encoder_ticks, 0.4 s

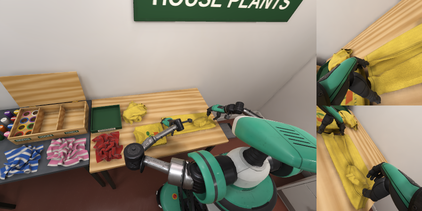R joints 42 61 -36 131 56 -72 25, 447 -157 120, 1 1 -100, 86 50 1, 35, tips 15 22 125, 21 72 125, 4 72 126, -12 72 122, -27 75 109. L joints 79 60 -90 126 38 -75 82, 460 169 41, -4 -1 -100, -99 -13 4, 96, tips 15 11 123, 21 -105 125, 4 -105 125, -13 -106 122, -28 -101 104. Torso joints 231. Base. Camera -41 483 971, 60 -24 -76, -26 -96 10
2521,2738,1640,3534,2690,1228,2333,35,15,22,125,21,72,125,4,72,126,-12,72,122,-27,75,109,2944,2731,1025,3486,2476,1192,2980,96,15,11,123,21,-105,125,4,-105,125,-13,-106,122,-28,-101,104,231,0,0,2048

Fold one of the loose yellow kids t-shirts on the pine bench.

2521,2738,1639,3534,2690,1228,2333,35,15,22,125,21,71,126,4,71,126,-12,72,122,-27,74,109,2933,2735,1020,3501,2459,1184,2999,96,15,12,123,21,-106,124,4,-106,125,-13,-107,122,-28,-105,102,231,0,0,2048
